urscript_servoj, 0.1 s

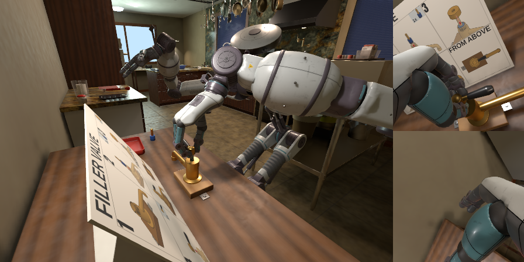R joints 105 52 -29 123 58 -95 139, 751 -230 334, 62 69 -36, 54 -72 -44, 119, tips 21 -14 152, 30 130 154, 6 130 155. L joints 132 71 -79 122 68 -85 60, 693 340 124, -1 0 -100, -98 -19 1, 11, tips 22 -41 153, 35 -71 153, 13 -74 155. Torso joints 274. Camera 886 757 375, -41 -82 -39, -89 45 -1
servoj([1.8302, 0.9157, -0.5014, 2.1502, 1.0073, -1.6613, 2.4246]) # right
rq_move(0) # right
set_thumb([0.021, -0.014, 0.152]) # right
set_index([0.030, 0.130, 0.154]) # right
set_middle([0.006, 0.130, 0.155]) # right
servoj([2.3062, 1.2464, -1.3874, 2.1272, 1.1886, -1.4803, 1.0522]) # left
rq_move(232) # left
set_thumb([0.022, -0.041, 0.153]) # left
set_index([0.035, -0.071, 0.153]) # left
set_middle([0.013, -0.074, 0.155]) # left
set_torso([0.274])

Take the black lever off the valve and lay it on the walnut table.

servoj([2.3100, 1.2435, -1.3830, 2.1245, 1.1946, -1.4867, 1.0499]) # left
rq_move(255) # left
set_thumb([0.025, -0.077, 0.137]) # left
set_index([0.031, -0.057, 0.148]) # left
set_middle([0.007, -0.054, 0.144]) # left
